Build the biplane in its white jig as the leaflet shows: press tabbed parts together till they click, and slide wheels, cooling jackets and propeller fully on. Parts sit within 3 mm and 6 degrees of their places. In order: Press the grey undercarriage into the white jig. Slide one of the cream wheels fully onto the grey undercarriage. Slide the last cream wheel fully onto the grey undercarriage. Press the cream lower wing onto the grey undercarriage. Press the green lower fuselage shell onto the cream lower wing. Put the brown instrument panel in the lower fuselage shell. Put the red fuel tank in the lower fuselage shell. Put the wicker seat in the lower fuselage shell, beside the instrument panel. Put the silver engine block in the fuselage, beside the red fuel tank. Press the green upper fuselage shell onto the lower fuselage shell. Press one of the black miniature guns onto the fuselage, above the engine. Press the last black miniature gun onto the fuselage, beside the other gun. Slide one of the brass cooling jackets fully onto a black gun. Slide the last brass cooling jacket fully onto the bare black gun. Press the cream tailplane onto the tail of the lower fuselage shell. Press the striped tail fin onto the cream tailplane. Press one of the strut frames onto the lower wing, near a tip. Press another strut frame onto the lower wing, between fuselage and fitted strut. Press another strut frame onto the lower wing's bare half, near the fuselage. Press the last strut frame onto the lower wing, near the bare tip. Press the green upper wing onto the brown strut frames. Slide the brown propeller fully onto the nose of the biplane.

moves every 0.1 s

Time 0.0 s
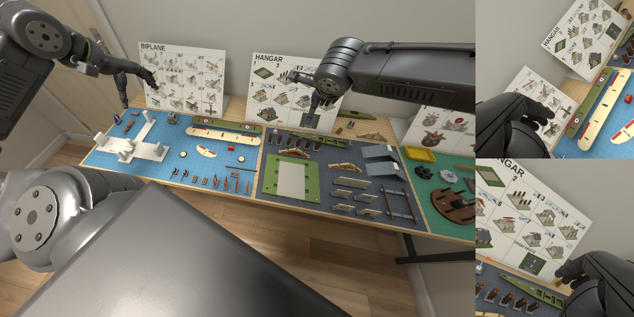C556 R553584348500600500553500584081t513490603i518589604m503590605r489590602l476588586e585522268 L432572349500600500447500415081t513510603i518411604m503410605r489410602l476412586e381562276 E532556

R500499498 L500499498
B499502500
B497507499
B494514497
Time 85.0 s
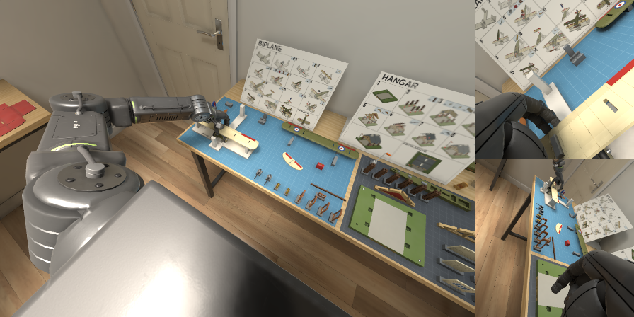C556 R625595224500600500454500589027t512512605i513567605m505537562r491534555l482533550e593543147 L480639383500600500447500415049t512491604i520429605m505429605r492467549l482466544e410567322 E532556

Lr500499498l500499499
L499497499
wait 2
L499498499t500494500i499504500m500503500
Lt499500500i499500500m500501500
L499499499t500501500i500499500m500499500
L499498499t500501500i500498500m500498500
L499495499t500502500i500498500m500498500
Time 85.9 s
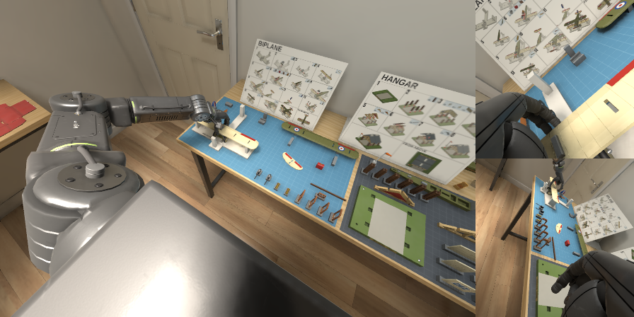C556 R625595224500600500454500589027t512512605i513567605m505537562r491534555l482533550e593543148 L480639383500600500447500415053t512493605i520427605m505427605r492466548l482465543e410567323 E532556

L500490499t500503500i500498500m500497500
L500484499t500508500i500493500m500493500r500500503l500500501
L500477499i500494500m500495500l500501504
L500471499r500501506
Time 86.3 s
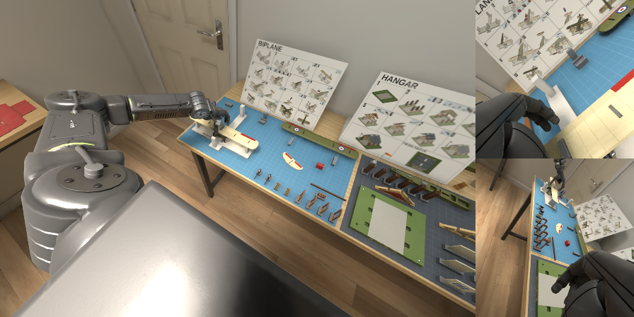C556 R626595224500600500454500589027t512512605i513567605m505537562r491534555l482533550e593543148 L480636383500600500447500415063t512498605i520422606m505422605r492466549l482466544e409565323 E532556

L499468499l500501502
L499472499l500500501
L499478499r500500502l500500501
L500486499
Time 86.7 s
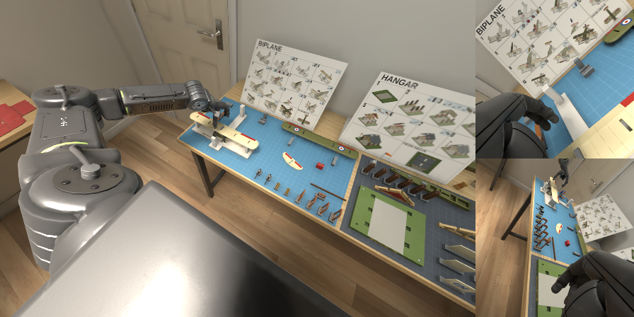C556 R626595224500600500454500589027t512512605i513567605m505537562r491534555l482533550e593543148 L480626383500600500447500415068t512501605i520420606m505421605r492467554l482467547e407562322 E532556

Ll500500501
Ll501501502
hold
hold
hold
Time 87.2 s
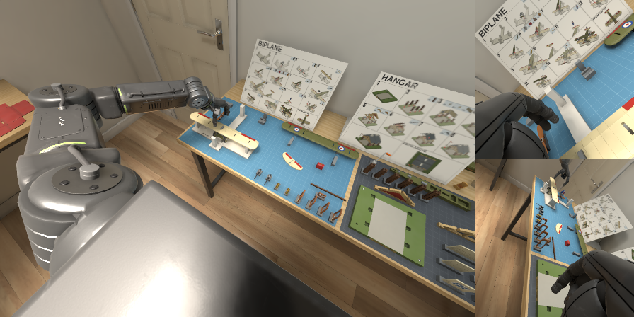C556 R626595224500600500454500589027t512512605i513567605m505537562r491534555l482533550e593543148 L480624383500600500447500415068t512501605i520420606m505421605r492467555l482468550e407562322 E532556

B503495497
B507486493
B512476488
B517467484
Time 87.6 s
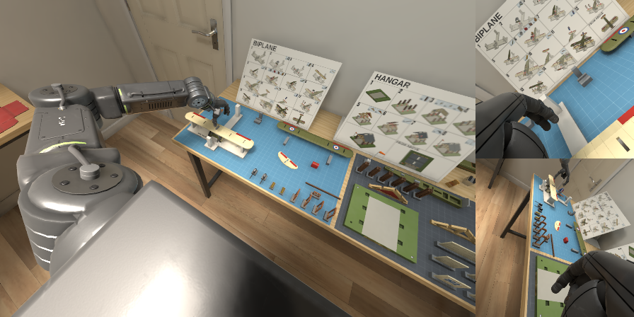C556 R626595224501600500454501589027t512512605i513567605m505537562r491534555l482533550e595543147 L481624383501600500447500415068t512501605i520420606m505421605r492467555l482468550e409562322 E532556

B522458479
B525451475
B527446473
B529443471
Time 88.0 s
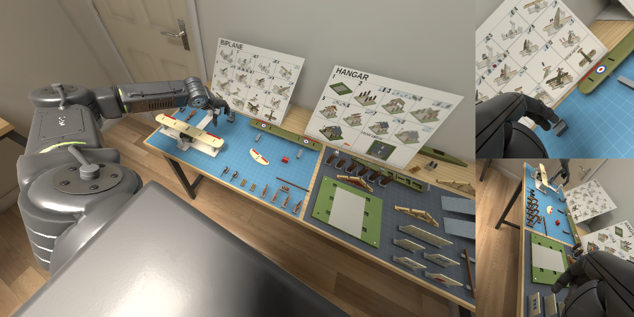C556 R626595224500600500454500589027t512512605i513567605m505537562r491534555l482533550e593543148 L480624383500600500447500415068t512501605i520420606m505421605r492467555l482468550e407562322 E532556

B530440470
B530440470
B530441471
B528444472
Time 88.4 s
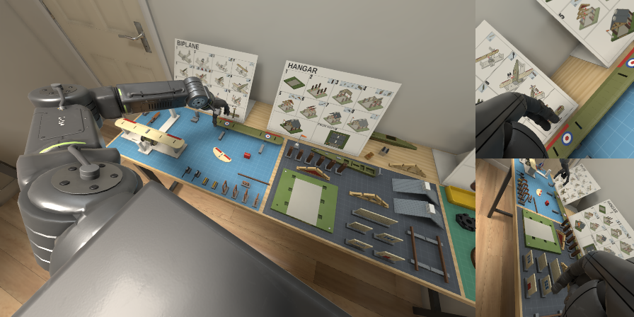C556 R625595224500600500454500589027t512512605i513567605m505537562r491534555l482533550e593543148 L480624383500600500447500415068t512501605i520420606m505421605r492467555l482468550e406562322 E532556

B526449474
B522456478
B518464482
B514473486
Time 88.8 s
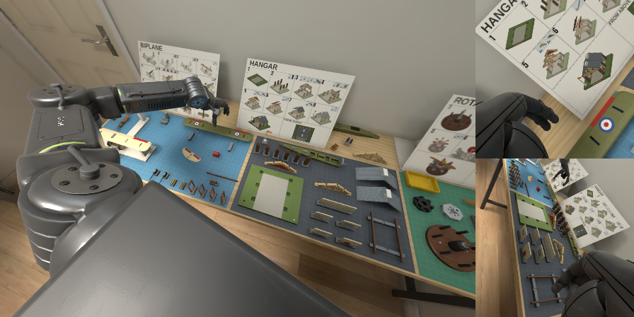C556 R625596224500600500454500589027t512512605i513567605m505537562r491534555l482533550e591543148 L479624383500600500447500415068t512501605i520420606m505421605r492467555l482468550e405562322 E532556

B510483491
B504492496
hold
hold
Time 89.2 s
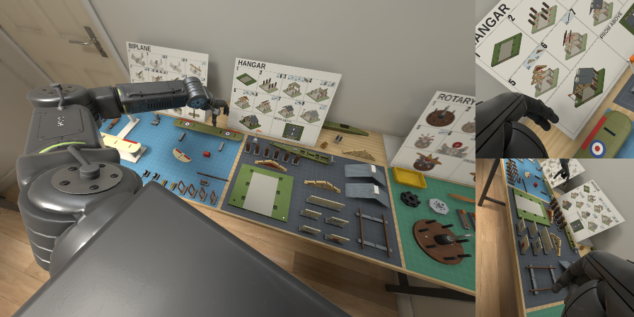C556 R625596224500600500454500589027t512512605i513567605m505537562r491534555l482533550e592543147 L479624383500600500447500415068t512501605i520420606m505421605r492467555l482468550e405561321 E532556

hold
hold
hold
hold
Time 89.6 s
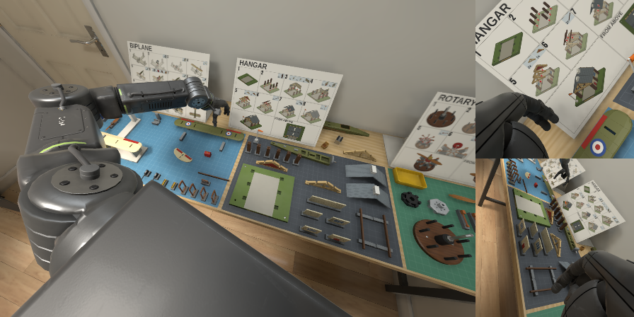C556 R626595224500600500454500589027t512512605i513567605m505537562r491534555l482533550e593543148 L480624383500600500447500415068t512501605i520420606m505421605r492467555l482468550e407562322 E532556

hold
hold
hold
hold
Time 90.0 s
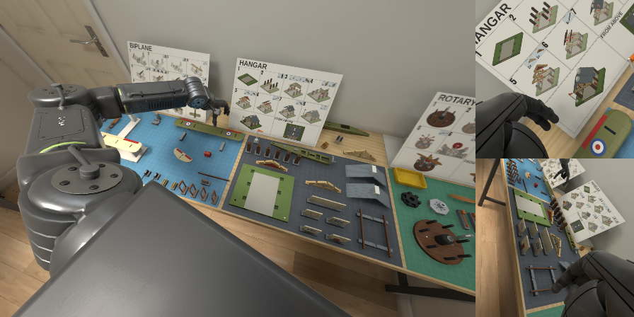C556 R626595224500600500454500589027t512512605i513567605m505537562r491534555l482533550e593543148 L480624383500600500447500415068t512501605i520420606m505421605r492467555l482468550e407562322 E532556

hold
L505499498t500496500i500504500m500505500
L513499495
L527499492500499500500t500496500i500504500m500505500
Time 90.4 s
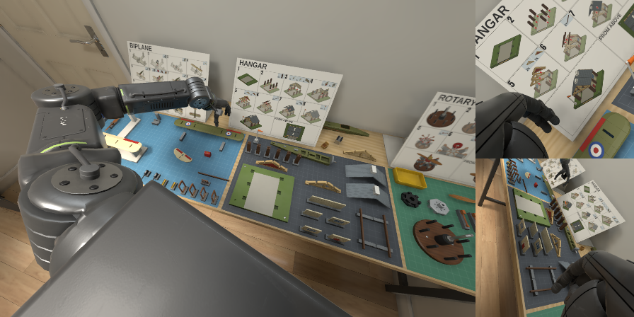C556 R626595224500600500454500589027t512512605i513567605m505537562r491534555l482533550e593543148 L482624382500600500447500415061t512498605i520424605m505425605r492467555l482468550e408562322 E532556

L541500488t500496500i500504500m500504500
L557500484500498500500t500496500i500504500
L569499480500498500500t500496500i500502500m500503500
L576499478500497500500t501483499i499508500m500509499r500499498l500499499
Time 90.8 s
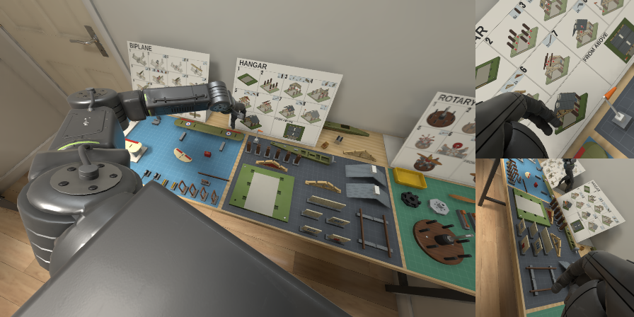C556 R626595224500600500454500589027t512512605i513567605m505537562r491534555l482533550e593543148 L500624377500600500449500414052t512493605i520428606m505429605r492467555l482468550e417568327 E532556

L578499477501496500500t500498500i500501500m500502500r500499500l500500501e561522521
L579499477501496500500t500503500m500498500r500500501l500500501e566520518
L579498477501496499500e571518514
L579498477501496499500m500497500e574514510
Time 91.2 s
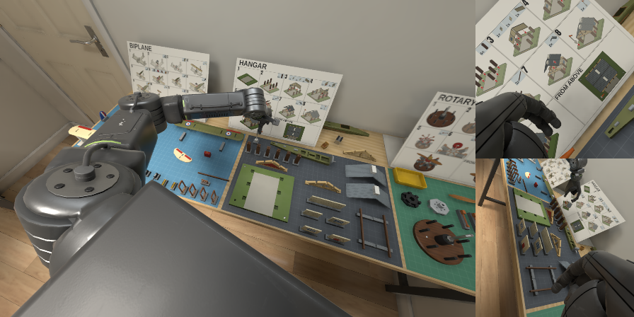C556 R625595224500600500454500589027t512512605i513567605m505537562r491534555l482533550e593543148 L526624370500600500453500412051t512492605i520429605m505429605r492466556l482467550e437575334 E532556

L579499477501496499500
L580499477501496500500e580506500
L579499477500495500500e582498496
L579499477500495500500e582494490
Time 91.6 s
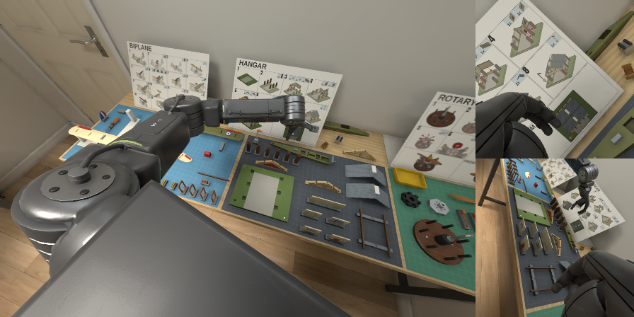C556 R625595224500600500454500589027t512512605i513567605m505537562r491534555l482533550e593543148 L549624364500600500457500410052t512493605i520429605m505428605r492466556l482467550e462577335 E532556

L576501478501496500500e581495482
L567511480501497499500e572500476
L554522484501497499500
L534536489
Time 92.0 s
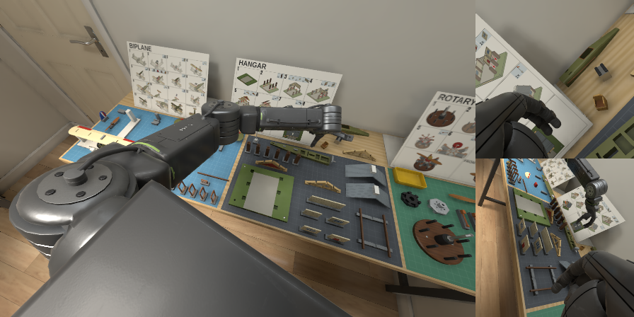C556 R625595224500600500454500589027t512512605i513567605m505537562r491534555l482533550e592543148 L573628358499600500461500408052t512493605i520429605m505428605r492466556l482467550e486577328 E532556

L517544494
L505541498
L499532500
L498519500
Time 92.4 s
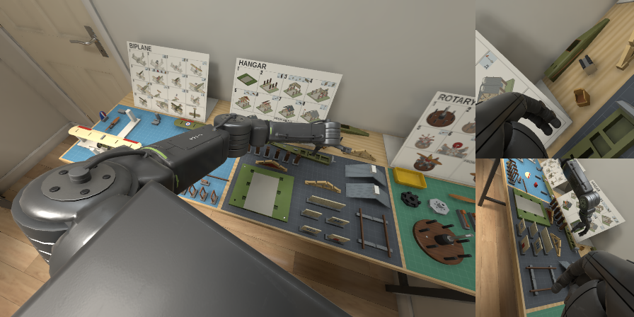C556 R625595224500600500454500589027t512512605i513567605m505537562r491534555l482533550e592543148 L576641357500600500462500407052t512493605i520429605m505428605r492466556l482467550e493581322 E532556

hold
hold
L498501500
hold
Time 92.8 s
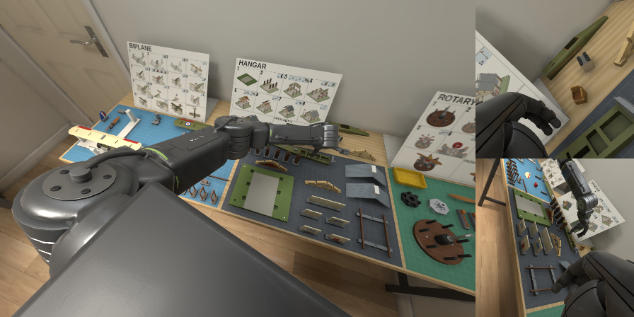C556 R625595224500600500454500589027t512512605i513567605m505537562r491534555l482533550e592543148 L576642357500600500462500408052t512493605i520429605m505428605r492466556l482467550e493583321 E532556

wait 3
L498499500
hold
hold
L498501500
L498502500
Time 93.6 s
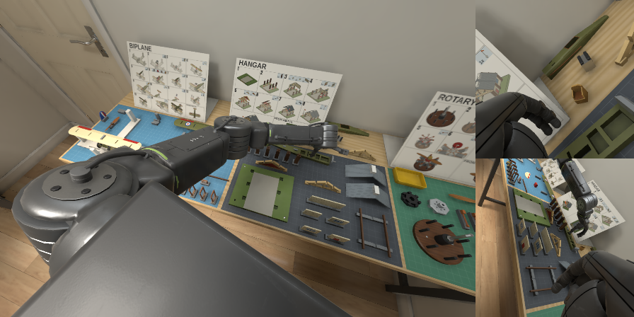C556 R625595224500600500454500589027t512512605i513567605m505537562r491534555l482533550e592543148 L576642357500600500462500408052t512493605i520429605m505428605r492466556l482467550e493583322 E532556

L497504499
L497505499
L497507499
L498510500
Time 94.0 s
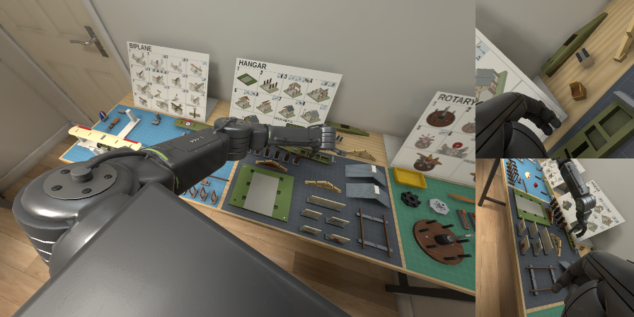C556 R625595224500600500454500589027t512512605i513567605m505537562r491534555l482533550e592543148 L575645357500600500462500408052t512493605i520429605m505428605r492466556l482467550e493584321 E532556

L498514500499499500500
L498518500
L499518499
L499515499
